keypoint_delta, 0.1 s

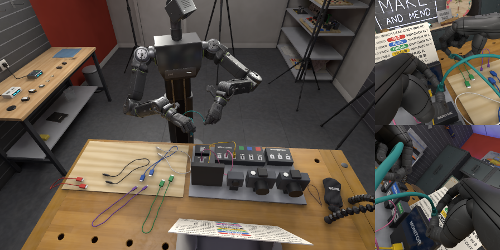R -2 677 677, 46 81 -36, 60 -59 -55, 3, tips 15 27 90, 15 48 92, 5 38 52, -9 36 47, -18 35 43. L 58 682 751, -55 83 -10, 8 17 98, 3, tips 14 -27 90, 15 -48 92, 5 -37 53, -9 -36 47, -19 -36 43. Base. Camera 925, -2 68 74, 100 4 0

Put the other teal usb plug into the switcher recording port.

R487496481512501521506507523t500505498i501495497m500499501r500500500l500500500 L501509497496498498497500506t500495498i501506497m500500500r500500500l500500500 B500500500
